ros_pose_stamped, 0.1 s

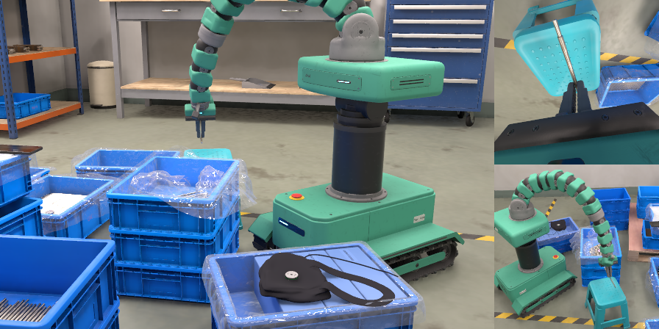R 261 -577 354, -16 -31 -94, 90 -43 -1, 5. Camera 1197 1221 812, -52 -81 -28, -84 54 0
pose: {position: {x: 0.2609, y: -0.5770, z: 0.3540}, orientation: {x: 0.832, y: 0.526, z: -0.151, w: 0.090}}
gripper: {position: 0.0053}

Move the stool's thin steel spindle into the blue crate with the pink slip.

pose: {position: {x: 0.2703, y: -0.5666, z: 0.3769}, orientation: {x: 0.783, y: 0.597, z: -0.143, w: 0.103}}
gripper: {position: 0.0000}
